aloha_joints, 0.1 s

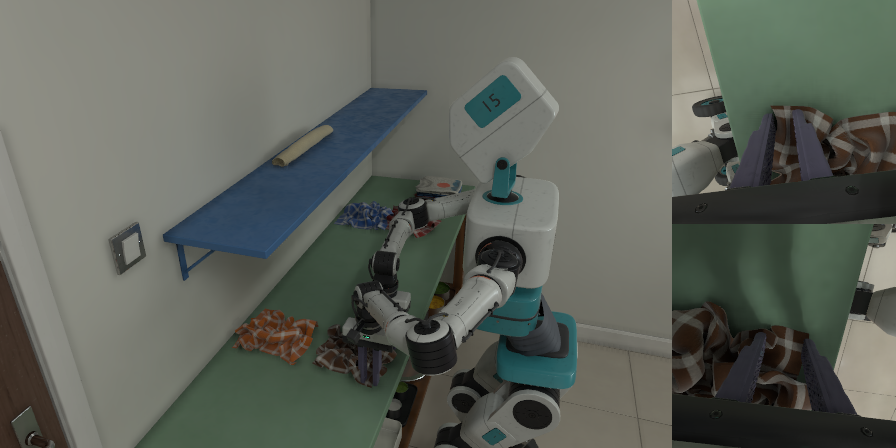R joints 79 -17 -91 77 79 -90 3, 333 169 16, 0 0 -100, -100 -1 0, 42. L joints 94 78 -108 129 81 -78 -38, 330 321 14, 0 0 -100, 100 0 0, 22. Torso joints 293. Base. Camera -15 1346 999, 34 -83 -44, -93 -36 -4
[1.633, 1.356, -1.890, 2.256, 1.411, -1.364, -0.659, 0.17, 1.376, -0.299, -1.593, 1.335, 1.385, -1.564, 0.061, 0.33, 0.293, 0.000, 0.000, 0.000]

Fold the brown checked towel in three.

[1.627, 1.351, -1.891, 2.242, 1.416, -1.356, -0.667, 0.13, 1.376, -0.300, -1.593, 1.332, 1.386, -1.564, 0.059, 0.33, 0.293, 0.000, 0.000, 0.000]
